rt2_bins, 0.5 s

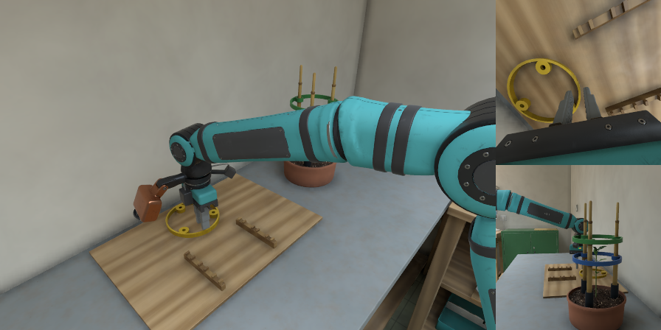R 795 -204 52, -1 0 -100, -82 57 1, 20. Base. Camera 433 347 590, 33 -80 -50, -93 -37 -3

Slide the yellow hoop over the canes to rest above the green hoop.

0 128 128 119 128 128 128 208 128 128 128
